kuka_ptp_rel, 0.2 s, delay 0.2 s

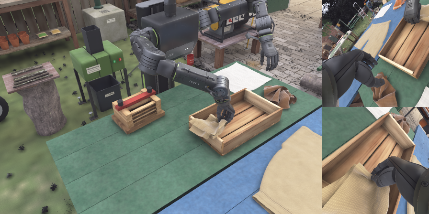R joints 101 28 -119 79 117 -58 -47, 556 -127 80, -2 -36 -93, 5 93 -36, 0, tips 15 40 101, 19 51 106, 5 46 104, -11 43 102, -23 44 92. L joints 120 64 -117 116 84 -52 31, 513 222 212, 0 0 -100, -91 42 0, 44, tips 12 -11 105, 17 -67 105, 3 -67 106, -11 -68 102, -23 -70 92. Torso joints 680. Base. Camera 1157 -840 858, -67 44 -60, 59 80 -6

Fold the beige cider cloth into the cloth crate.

R: PTP_REL {A1 -1.15, A2 -2.17, A3 -0.04, A4 -1.47, A5 -0.66, A6 0.46, A7 1.11}
L: GRIP(43.7)
